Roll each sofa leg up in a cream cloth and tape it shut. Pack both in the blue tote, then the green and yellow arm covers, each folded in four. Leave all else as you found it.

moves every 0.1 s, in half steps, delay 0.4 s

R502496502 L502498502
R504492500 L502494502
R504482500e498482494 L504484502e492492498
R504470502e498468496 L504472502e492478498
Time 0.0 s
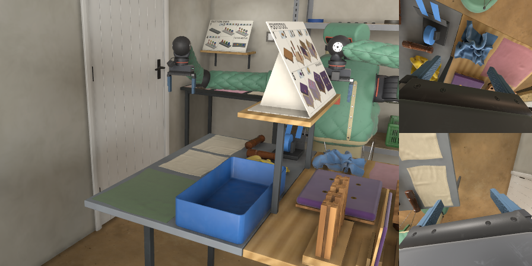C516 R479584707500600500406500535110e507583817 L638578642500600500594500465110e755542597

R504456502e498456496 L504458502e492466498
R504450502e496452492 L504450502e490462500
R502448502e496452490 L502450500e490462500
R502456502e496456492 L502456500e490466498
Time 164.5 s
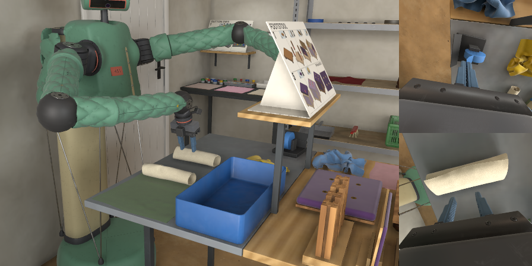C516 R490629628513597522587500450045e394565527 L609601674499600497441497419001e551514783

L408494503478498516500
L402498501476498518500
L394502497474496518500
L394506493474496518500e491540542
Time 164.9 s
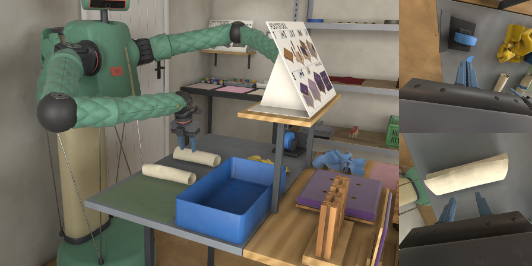C516 R490629628513597522587500451045e394565527 L594598675490598483443481420001e549514796

L390510489472498520500e492542538
L388514487472498520500e492550538
L388516483472496520500e492550534
R498496500500500500493 L390518479470496520500e494552526
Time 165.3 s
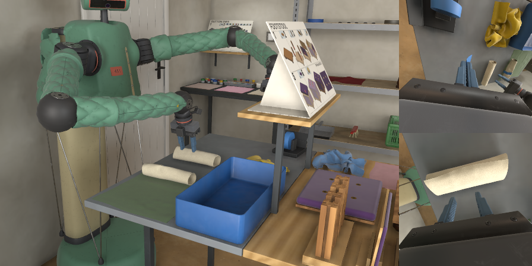C516 R490629628513597522587500451045e394565527 L573598675479592466449460424001e546520810

R500494502 L390522475470498520500
R502492504498500500485 L394522473472498520500
R502494506496500502500 L398526469472498520500
R502490506496500502492 L404528467474498518500
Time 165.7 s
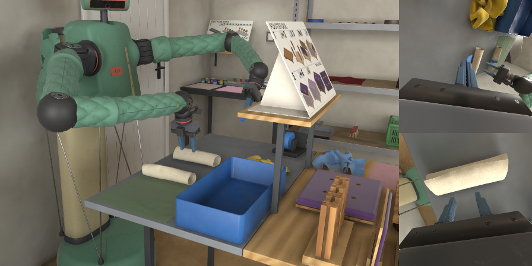C516 R490629628513597522587500451045e394565527 L549601671469579448457439433001e542528821

R502490508496500502500 L408530463476496516500
R502488510496500502493 L418530461480496512500
R504488510496500502500 L425534459488498508500e519540456
R504488508496500502494 L433536459e525520440
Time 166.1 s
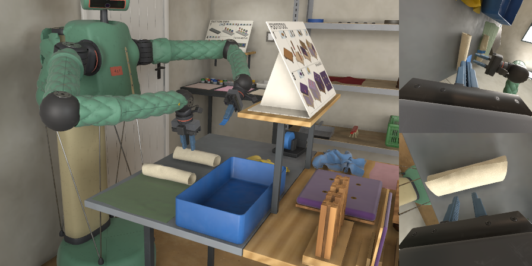C516 R491628629512597520587500451022e396565528 L527607665460562432468421447001e541540825

R502490506496500502500 L443536459e527508432
R502490506498500502492 L453534459e525510434
R502490506498500502500 L460532461e523508434
R500492506 L470526468e517512442
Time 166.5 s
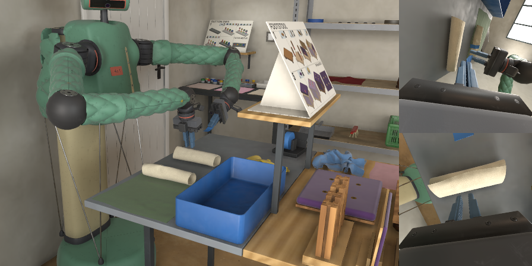C516 R491626631511598518587499451015e400564529 L512613658457550425475414456001e543550820

R500494504498500500500 L482514480e510512466
Le502516484
hold
hold
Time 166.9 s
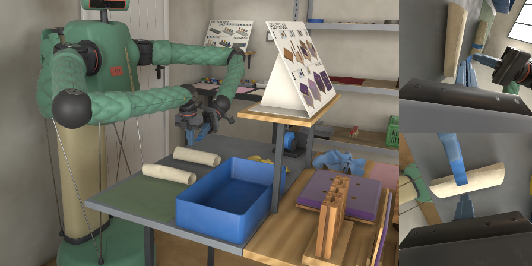C516 R493624632509598516587500451000e404563530 L501622648457550425475413457001e549550806

L496504500
R498498502 L496510498
R502500508 L496514498
R504504514498500502500 L496516498
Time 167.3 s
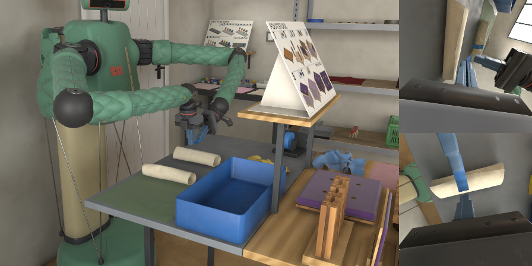C516 R493624633509598515587500451000e405562530 L500623646457550425475413457001e550549802

R506508516 L496518498
R506510516498500502500 L498516498
R502514512 L496514498
R502516510498500500500 L496510498
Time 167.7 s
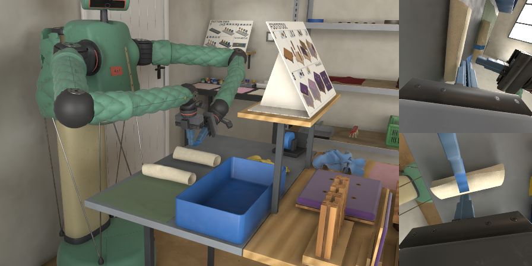C516 R493625633509598515587500451000e405562530 L500626646457550425475413456001e550551801

R500516508496500500500 L496506500
R500514504
R500514502
R500512502 L496496500
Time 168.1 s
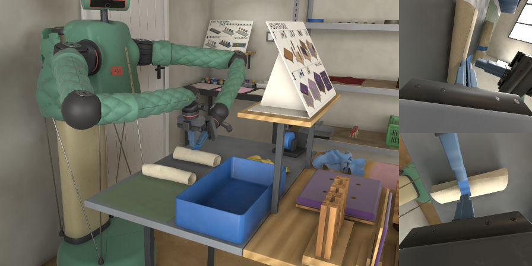C516 R494628636507599514587500450000e410564532 L500630645457550425475413457001e550554800

R498512500
R498514500e504504502
R498512500
R498508502
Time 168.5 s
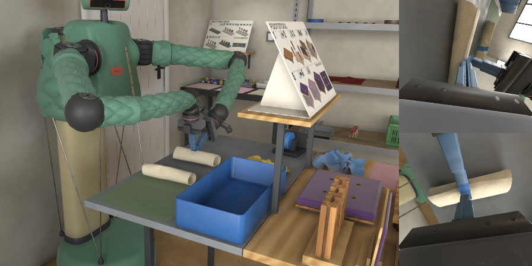C516 R495632637507599512587500451000e412566533 L500631646457550425475413457001e550554800

R498504502
hold
hold
hold
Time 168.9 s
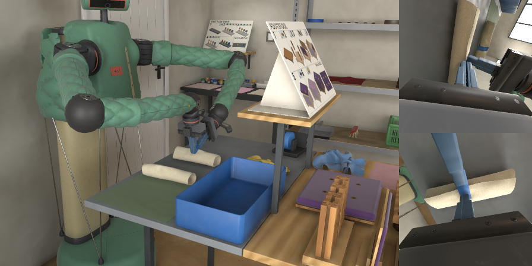C516 R495635637507599512587500451000e412567533 L500631645457550425475413456001e550554800

hold
L496498498
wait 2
L498496500
hold
L498498500
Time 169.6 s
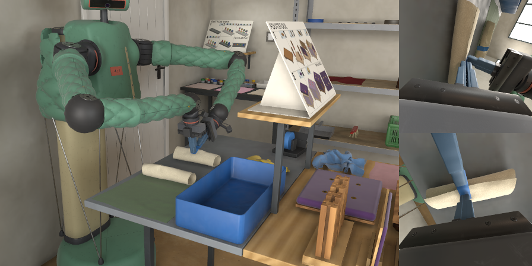C516 R495635637508599512587499451000e412567533 L500631645457550425475413457001e550554800

L498504502
L496510502
L496512500
L496512498
L496512496
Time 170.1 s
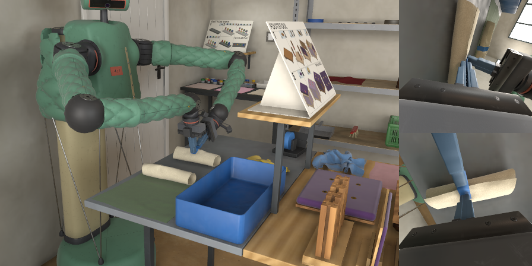C516 R495635637508599512587499451000e412567533 L500631645457550425475413457001e550554799

L494514494
L494512494
L494510494500500500512
L492506492
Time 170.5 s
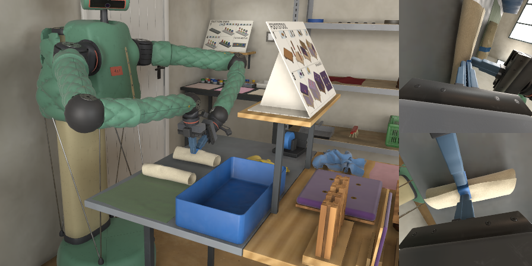C516 R495635637508599512587499451000e412567533 L499634645457550425475413457001e550556799

L490508490
L490506488
L490502486
L490500488
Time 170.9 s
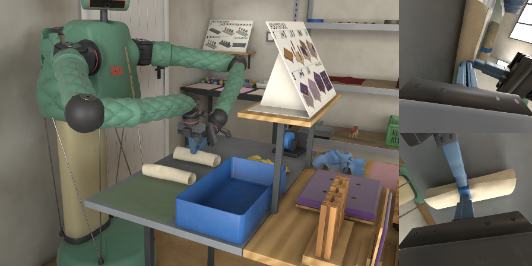C516 R495635637508599512587499450000e412567533 L499636644457550425475413457001e550559798

L488500488
hold
hold
hold
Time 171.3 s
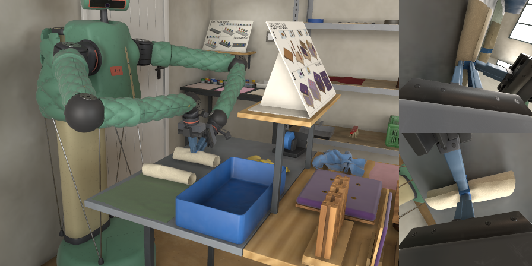C516 R495634637507599512587499450000e412567533 L498637643457550425475413457013e551559796

L492500496502500498507
L494502498504500496515
L496504500506500496500
L496504500506502496500
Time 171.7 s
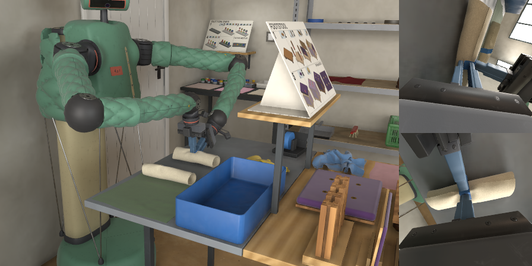C516 R495634637507599512587499450000e412567533 L498637642457550425475413457013e551558795

hold
hold
L494502498502500500500
hold
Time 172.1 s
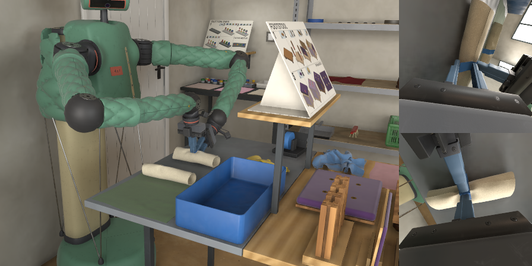C516 R495634637507599512587499450000e412567533 L499638643458553426474415454027e552553792

hold
hold
hold
L496498502502500500504
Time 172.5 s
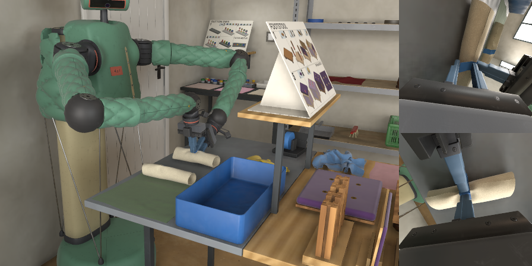C516 R495634637508599512587499450000e412567533 L499638643458554427473416454028e552552791

L498494506
L500490510
L504488514500500498500
L508484518
L508484520
L506488514
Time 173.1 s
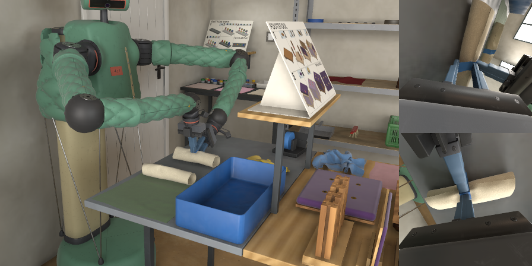C516 R495634637508599512587499450000e412567533 L499638644458554427473416453031e552551792

hold
hold
hold
L498486504500500500484
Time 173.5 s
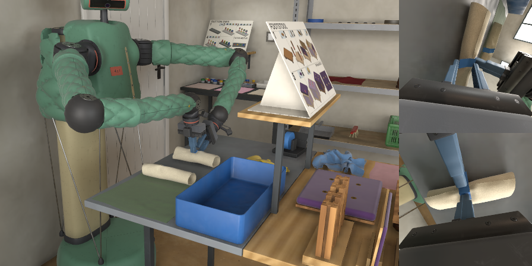C516 R495634637508599512587499451000e412567533 L501635647458554427473416453031e551550797

L500476508500500500468
L500472504
L496476496e502494494
L490488488
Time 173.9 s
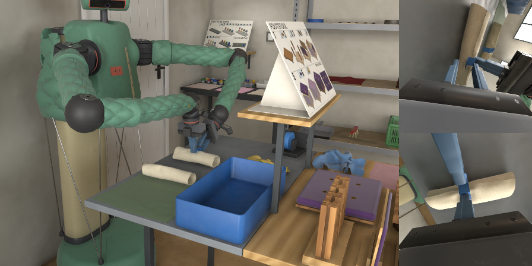C516 R495634637508599512587499451000e412567533 L501635648458554427473416453032e551550798

L486500480
L486512480
L486518482
L488520486
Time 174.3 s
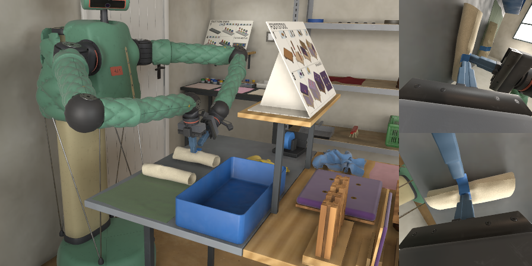C516 R495634637508599512587499450000e412567533 L501630648458554427473416453000e551547799

L490520490
L492518492504500498500
L496516496506500496500
L498514498504500496500
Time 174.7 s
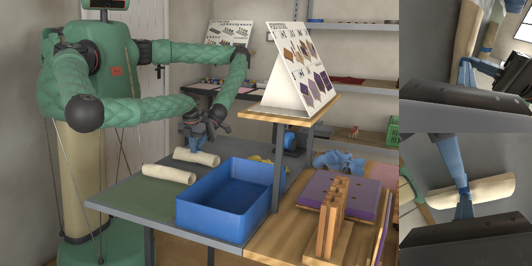C516 R495634637508599512587499451000e412567533 L499633644458554427473416453000e552546793

L498518500
L496518500
L496516498
L496514496
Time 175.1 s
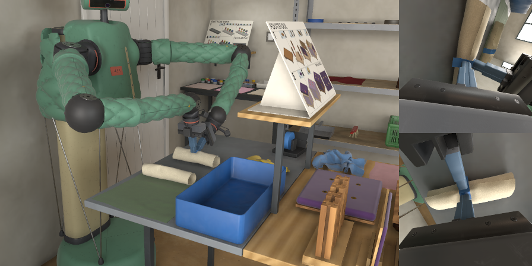C516 R495634637508599512587499451000e412567533 L498637643458556429471417451000e554544787

hold
hold
hold
R496506500 L494504498
